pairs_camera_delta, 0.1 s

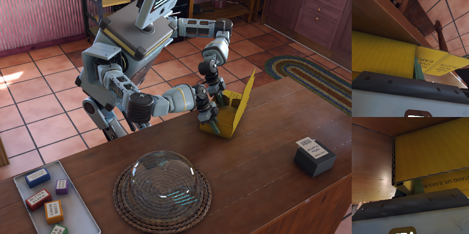R 193 59 1655, 49 79 37, 40 -58 71, 16. L 243 -70 1837, 43 82 38, 41 -55 72, 11. Base. Camera 1104, 5 -78 -63

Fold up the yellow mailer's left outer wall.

R: position x=+0 y=+5 z=+4 rotation rx=+0.0 ry=-0.4 rz=-0.3 grip=-16 | L: position x=-1 y=+7 z=+6 rotation rx=+0.0 ry=+0.7 rz=-0.9 | base forward=+0 left=+0 turn_left=+0.0
